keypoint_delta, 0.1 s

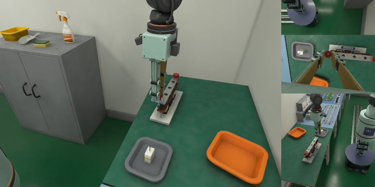R 65 386 570, 0 100 0, 43 0 90, 30. Base. Camera 543, 0 56 83, 100 0 0

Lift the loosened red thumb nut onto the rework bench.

R486516485505500529490500469 B500500500
